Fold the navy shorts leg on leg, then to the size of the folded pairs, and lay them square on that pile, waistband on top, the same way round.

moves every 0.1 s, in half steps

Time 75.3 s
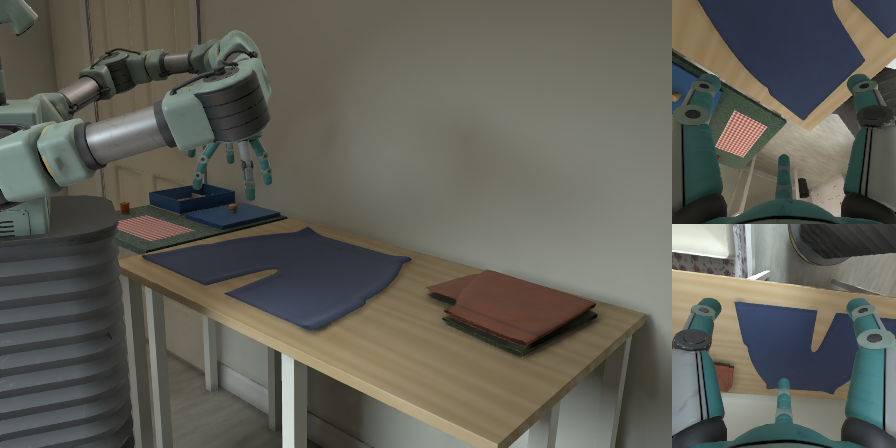C517 R453569536500600500460500592142t500418647i571541647m429541647e461525468 L427570639500600500540500408142t500582647i571459647m429459647e358520649

R498498496t500501500i499499500m501499500 L498496496
Rt500502500i495497501m505497501
Rt500507502i481489506m519489506
Rt500508502i481489505m519489505
R500498498t500508502i481489504m519489504 L500498498
Rt500506501i481489502m519489502
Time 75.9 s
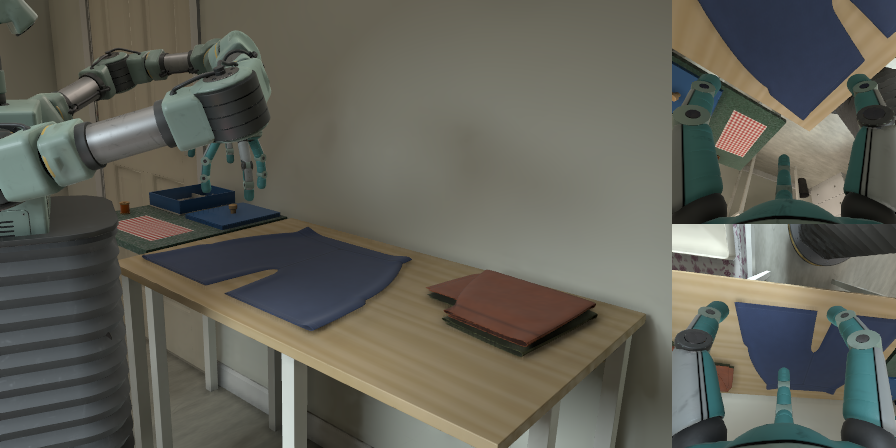C517 R453569536500600500460500592113t500426649i552530652m448530652e461525468 L427570639500600500540500408142t500582647i571459647m429459647e357520649

Rt500506500i481489500m519489500
Rt500506500i481489499m519489499
Rt500507499i481489497m519489497
Rt500509499i482490496m518490496
Rt500511499i484491496m516491496
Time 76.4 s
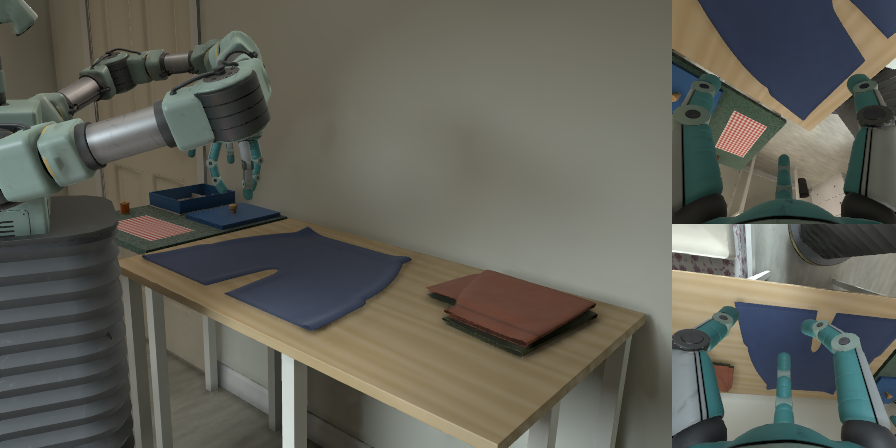C517 R453569536500600500460500592063t500437648i524514650m476514650e461525468 L427570639500600500540500408142t500582647i571459647m429459647e358520649

Rt500512498i486492496m514492496
hold
hold
hold
hold
R498496496
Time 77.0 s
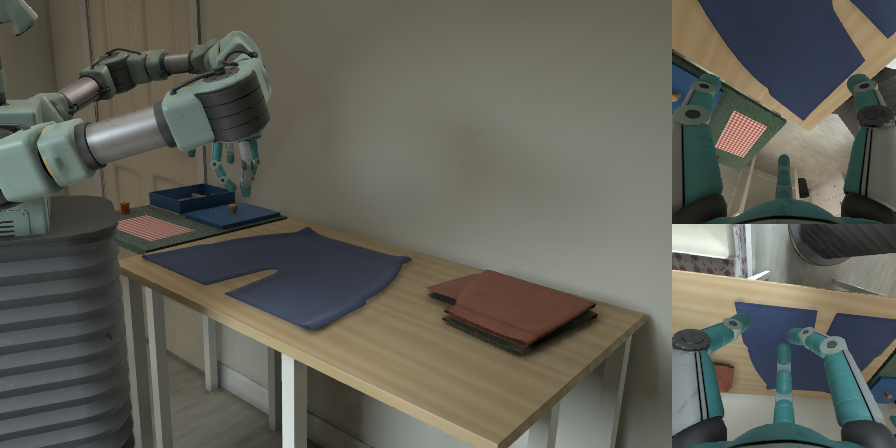C517 R453569536500600500460500592034t500449646i511506646m489506646e461525468 L427570639500600500540500408142t500582647i571459647m429459647e358520649

R495496494
hold
R498496496
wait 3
Lt500499499i498501499m502501499
Lt500493502i488507504m512507504
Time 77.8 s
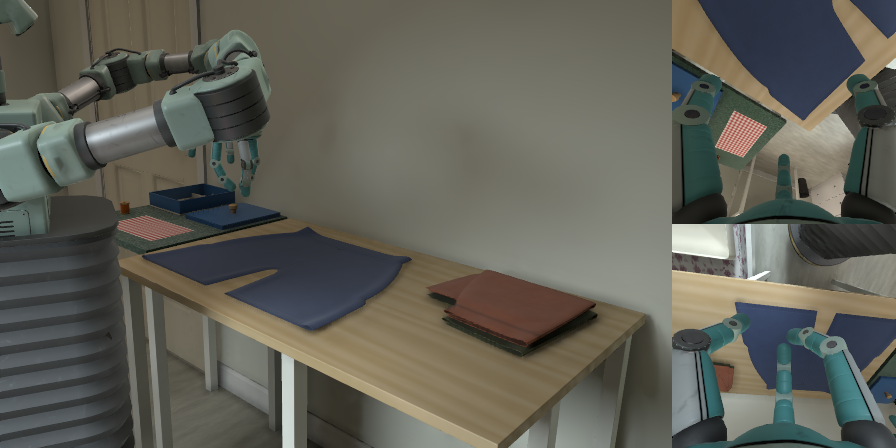C517 R453568536500600500460500592034t500449646i511506646m489506646e461525468 L427570639500600500540500408142t500581646i569460647m431460647e358520649

Lt500492502i481511506m519511506
Lt500491503i481511505m519511505
Lt500493501i481511503m519511503
Lt500494500i481511501m519511501
Lt500495500i481511500m519511500
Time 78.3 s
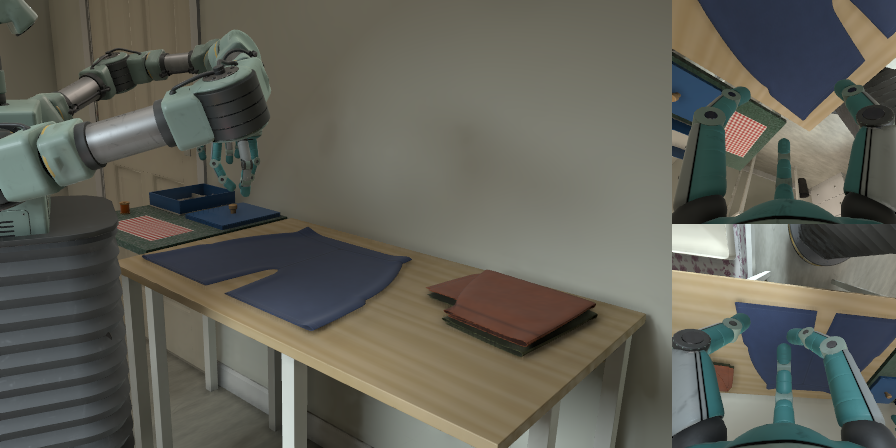C517 R453568536500600500460500592034t500449646i511506646m489506646e461525468 L427570639500600500540500408094t500569649i542476652m458476652e358520649

Lt500493500i481511498m519511498
Lt500492500i481511497m519511497
Lt500490499i483510496m517510496
Lt500489499i485508497m515508497
Lt500490498i487507497m513507497
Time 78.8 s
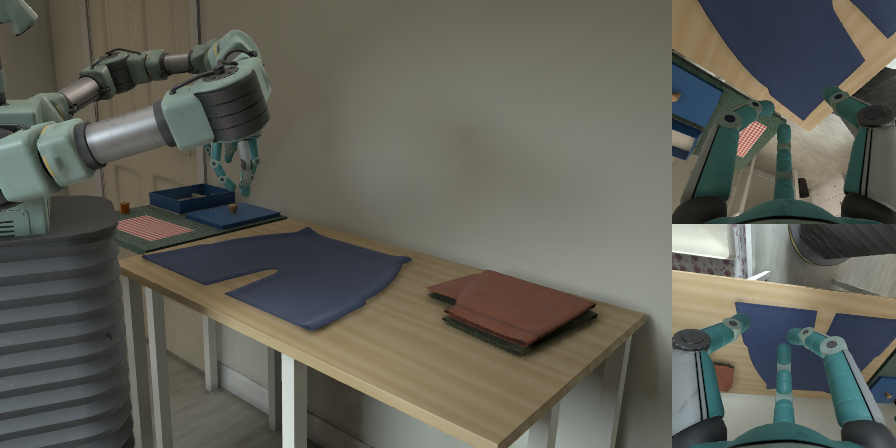C517 R453568536500600500460500592034t500449646i511506646m489506646e461525468 L427570639500600500540500408046t500555648i517490648m483490648e358520649

hold
hold
hold
L498496496
L495494494
hold
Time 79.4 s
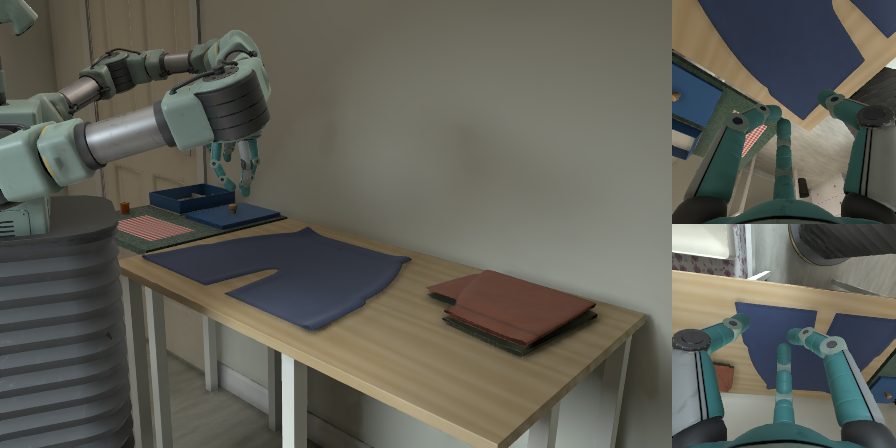C517 R453568536500600500460500592034t500449646i511506646m489506646e461525468 L427570639500600500540500408033t500550647i510494647m490494647e358520649

hold
hold
hold
B502498498
B510493492
B521484483
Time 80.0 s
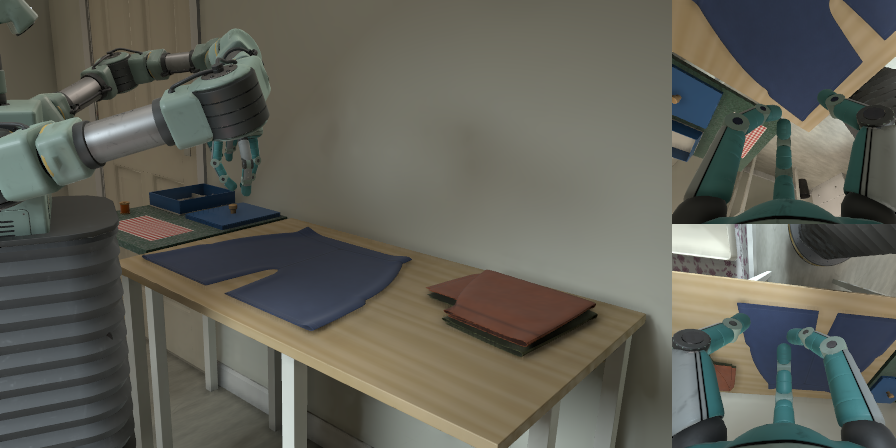C517 R455568534500600500462501592034t500449646i511506646m489506646e462525466 L430569638501600500539499408033t500550647i510494647m490494647e360520648

B532476473
B539469466
B544465462
B546463461
B544466463
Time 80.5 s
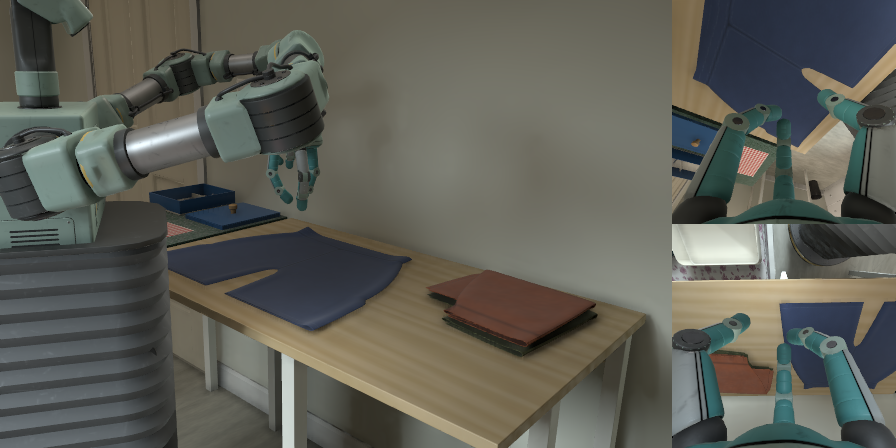C517 R485569511499600500474500596034t500449646i511506646m489506646e480525445 L473570617499600500527500404033t500550647i510494647m490494647e401520638

B537471468
B528478475
B518486484
hold
hold
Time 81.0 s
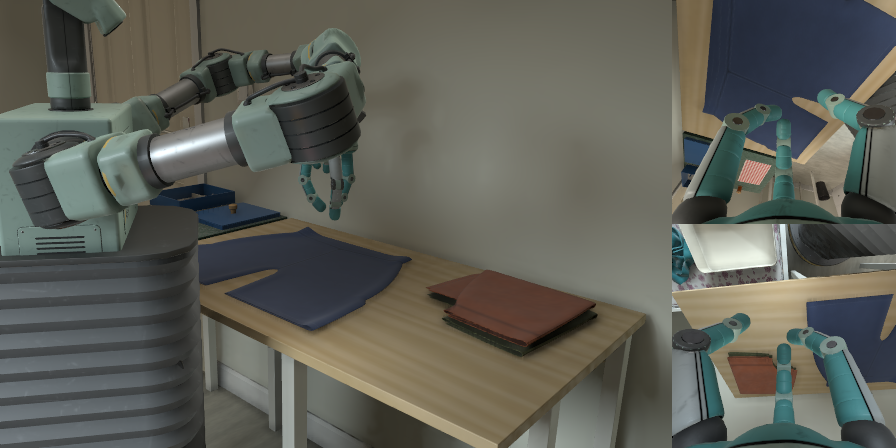C517 R497569498499600500480500598034t500449646i511506646m489506646e490525430 L492570605499600500520500402033t500550647i510494647m490494647e425520630

hold
hold
L506500495
hold
hold
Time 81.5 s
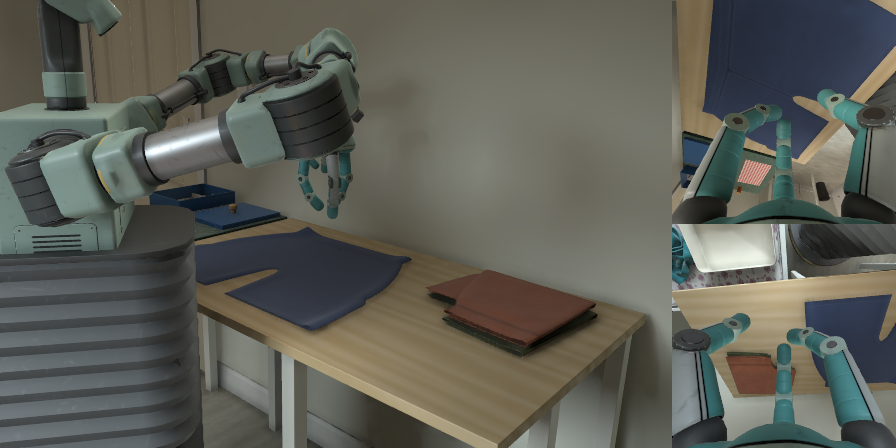C517 R496569499500600500480500598034t500449646i511506646m489506646e490525431 L491570606500600500521500402033t500550647i510494647m490494647e425520629

hold
hold
hold
hold
hold
